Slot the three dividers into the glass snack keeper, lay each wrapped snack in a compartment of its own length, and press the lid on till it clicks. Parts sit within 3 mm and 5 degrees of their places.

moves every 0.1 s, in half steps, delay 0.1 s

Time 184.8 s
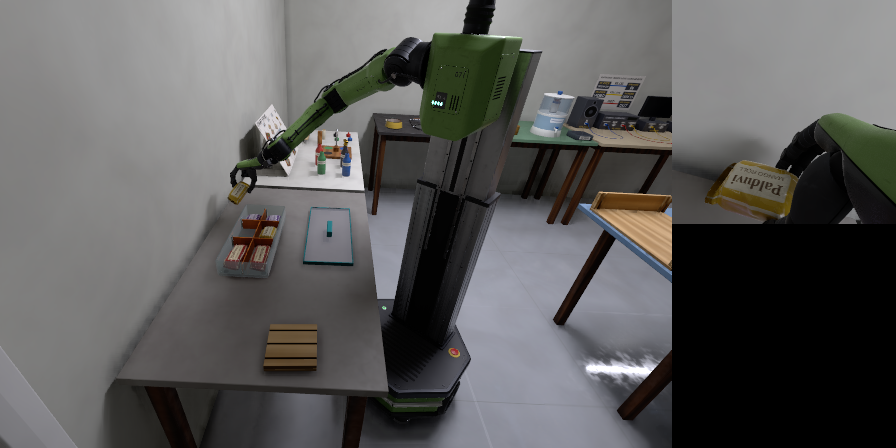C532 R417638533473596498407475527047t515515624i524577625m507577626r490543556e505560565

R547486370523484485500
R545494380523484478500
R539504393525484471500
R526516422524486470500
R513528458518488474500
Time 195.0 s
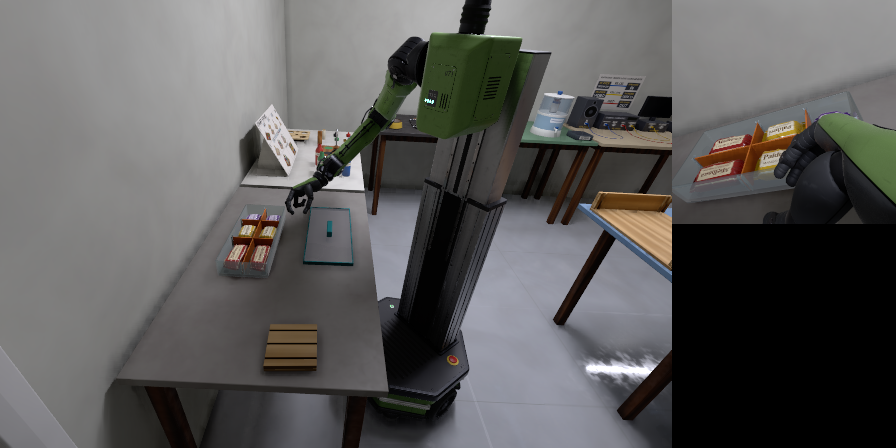C532 R474644504493560420403513519034t515522624i523571625m507571625r490540566e550577579

R523504502504494501500
R548508502510486502500
R577512504516480504500
R595512507519476505500
R601516509521474506500
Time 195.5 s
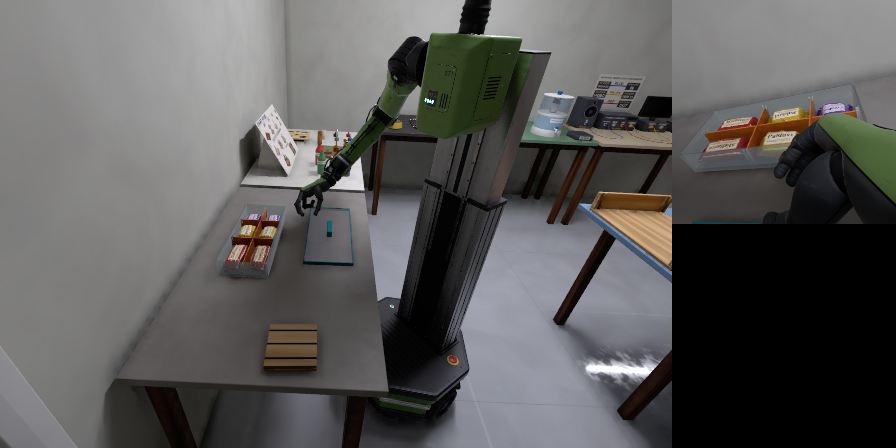C532 R486646505500566425401510509034t515522624i523571625m507571625r490540566e554574581

R594518511521476507500
R561528507514486507500
R528534504508496507500
R508524503505500504500
R502508501502500501500
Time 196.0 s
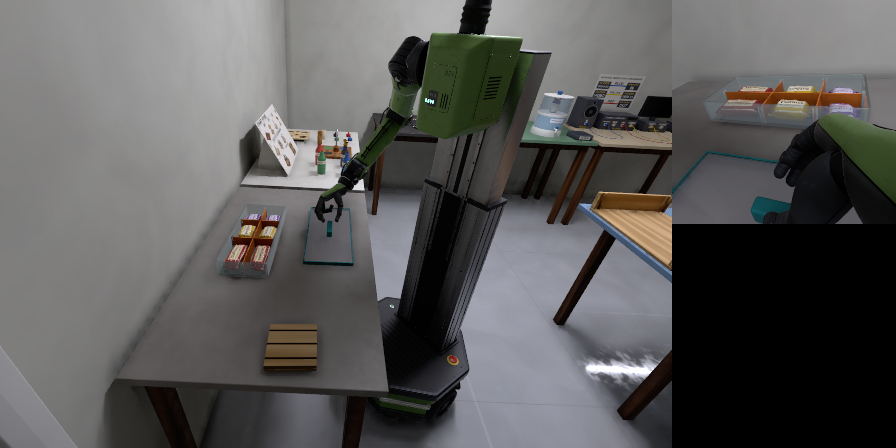C532 R503654507504576435400503497034t515522624i523571625m507571625r490540566e567574581

hold
hold
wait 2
R497500501
hold
hold
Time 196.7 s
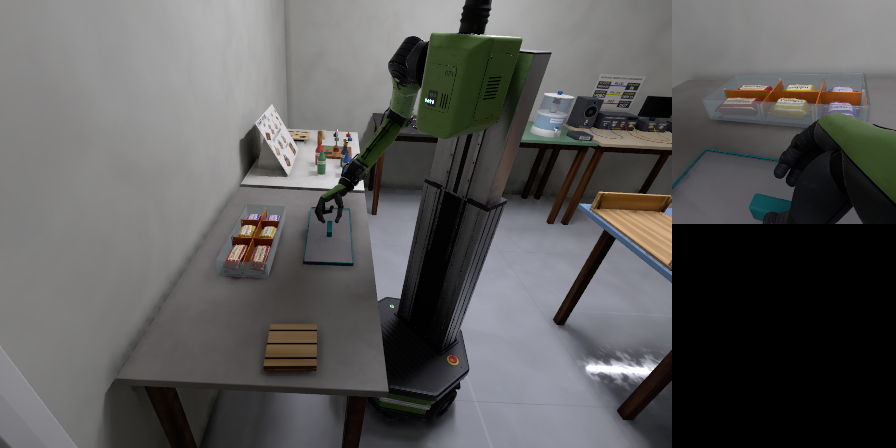C532 R503654507504576435400503497034t515522624i523571625m507571625r490540566e568575580

hold
R500514500501502503500
R500530500501504504500
R503536499501504504500
R503532499501504503500
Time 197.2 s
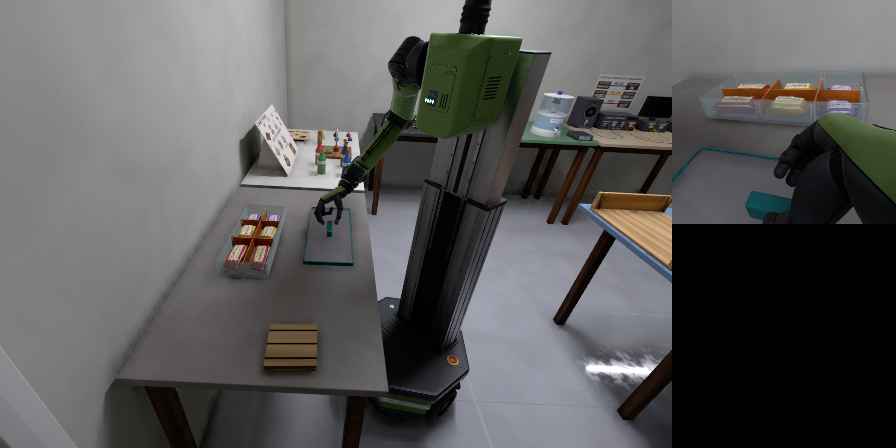C532 R503656507503576436400502498034t515522624i523571625m507571625r490540566e569577578

R501520498501502503500
hold
hold
hold
Rt500504500i500496500m500496500
hold
